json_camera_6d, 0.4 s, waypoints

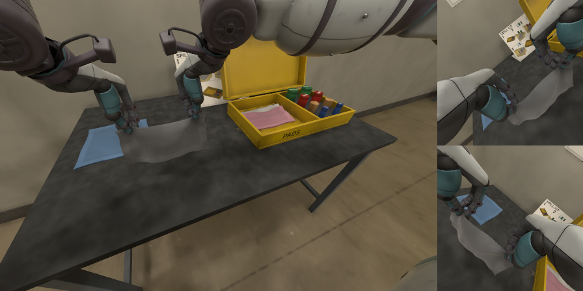R -70 -96 434, 1 75 66, -56 -54 62, 0, tips 24 49 152, 29 68 154, 8 62 155. L -238 -49 383, 0 74 67, 18 66 -73, 0, tips 26 -51 152, 38 -67 155, 6 -63 153. Base. Head -22 42. Camera 432, 0 -74 -67
{"right": {"position": [-0.070, -0.096, 0.434], "rotation": [-0.828, 0.374, -0.417, -0.560, -0.545, 0.624], "gripper": 0.000, "thumb": [0.024, 0.049, 0.152], "index": [0.029, 0.068, 0.154], "middle": [0.008, 0.062, 0.155]}, "left": {"position": [-0.238, -0.049, 0.383], "rotation": [0.984, -0.120, 0.134, 0.179, 0.661, -0.729], "gripper": 0.000, "thumb": [0.026, -0.051, 0.152], "index": [0.038, -0.067, 0.155], "middle": [0.006, -0.063, 0.153]}, "base": [0.000, 0.000, 0.000], "head": [-0.384, 0.734]}

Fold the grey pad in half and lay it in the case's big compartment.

{"right": {"position": [-0.063, -0.096, 0.434], "rotation": [-0.828, 0.374, -0.417, -0.560, -0.545, 0.624], "gripper": 0.000, "thumb": [0.026, 0.078, 0.138], "index": [0.029, 0.049, 0.145], "middle": [0.007, 0.050, 0.148]}, "left": {"position": [-0.231, -0.049, 0.383], "rotation": [0.984, -0.120, 0.133, 0.179, 0.661, -0.729], "gripper": 0.000, "thumb": [0.026, -0.081, 0.138], "index": [0.029, -0.046, 0.144], "middle": [0.006, -0.055, 0.148]}, "base": [0.000, 0.000, 0.000], "head": [-0.382, 0.734]}
